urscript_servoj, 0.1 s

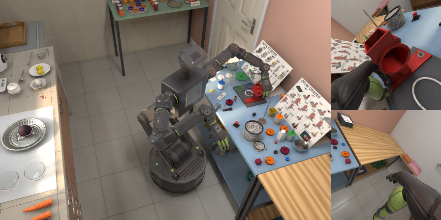R joints 97 53 -66 119 -105 98 -118, 450 -197 302, 0 0 -100, 100 0 0, 96, tips 15 -12 123, 21 106 124, 4 106 125, -13 107 122, -28 104 102. L joints 50 98 -80 71 149 -55 -91, 326 617 42, 3 2 -100, -80 60 -2, 22, tips 14 -28 124, 24 -66 126, 6 -63 125, -10 -42 56, -22 -41 51. Torso joints 342. Base. Camera 907 -1100 1569, -48 50 -72, 72 70 0
servoj([1.6963, 0.9201, -1.1458, 2.0841, -1.8392, 1.7175, -2.0636]) # right
rq_move(0) # right
set_thumb([0.015, -0.012, 0.123]) # right
set_index([0.021, 0.106, 0.124]) # right
set_middle([0.004, 0.106, 0.125]) # right
set_ring([-0.013, 0.107, 0.122]) # right
set_little([-0.028, 0.104, 0.102]) # right
servoj([0.8736, 1.7083, -1.3909, 1.2337, 2.5949, -0.9561, -1.5800]) # left
rq_move(198) # left
set_thumb([0.014, -0.028, 0.124]) # left
set_index([0.024, -0.066, 0.126]) # left
set_middle([0.006, -0.063, 0.125]) # left
set_ring([-0.010, -0.042, 0.056]) # left
set_little([-0.022, -0.041, 0.051]) # left
set_torso([0.342])
set_base([0.000, 0.000, 0.0000])

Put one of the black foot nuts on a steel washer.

servoj([0.8660, 1.6661, -1.3701, 1.1480, 2.5938, -1.0408, -1.4767]) # left
rq_move(166) # left
set_thumb([0.015, -0.021, 0.124]) # left
set_index([0.024, -0.073, 0.126]) # left
set_middle([0.006, -0.072, 0.125]) # left
set_ring([-0.010, -0.042, 0.059]) # left
set_little([-0.021, -0.041, 0.052]) # left
set_base([0.000, 0.000, -0.0002])
